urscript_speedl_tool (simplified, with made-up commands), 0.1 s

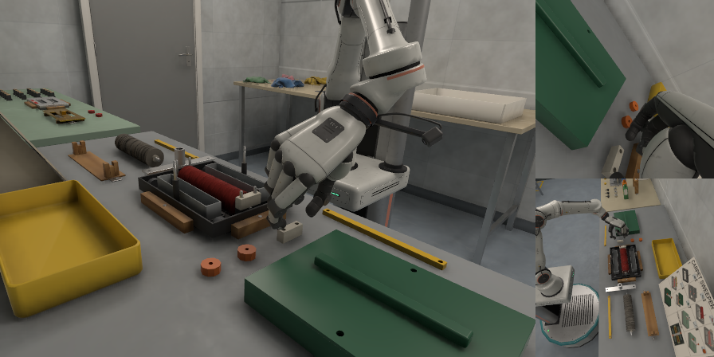R 58 284 559, -24 94 24, -73 -1 -69, 35, tips 22 27 163, 22 106 164, 9 62 105, -14 57 94, -30 55 84. Camera 1145, 1 35 93, 100 -4 0

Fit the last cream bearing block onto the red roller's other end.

speedl(in_tool([0.000, 0.001, 0.000, 0.01, -0.04, 0.01]), a=5)
rq_move(189)
set_thumb([0.000, 0.000, 0.000])
set_index([0.000, 0.000, 0.000])
set_middle([0.000, 0.000, 0.000])
set_ring([0.000, 0.000, 0.000])
set_little([0.000, 0.000, 0.000])
